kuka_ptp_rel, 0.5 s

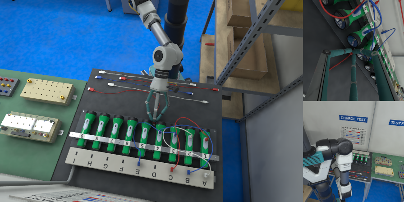R joints -23 -6 -5 108 -42 -50 111, 435 -314 823, 61 -41 -68, -20 -91 37, 5, tips 0 -12 199, 2 0 198, -10 6 200. Torso joints 519. Base. Camera 668 -429 1594, -39 17 -91, 40 92 0

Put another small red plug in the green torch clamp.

PTP_REL {A1 -0.01, A2 -0.07, A3 -0.03, A4 0.01, A5 -0.07, A6 -0.01, A7 0.00}
GRIP(13.6)
SET_thumb({thumb_x 0.0, thumb_y -6.7, thumb_z 1.0})
SET_index({index_x 4.2, index_y 2.8, index_z -0.1})
SET_middle({middle_x -5.8, middle_y 4.4, middle_z 1.2})
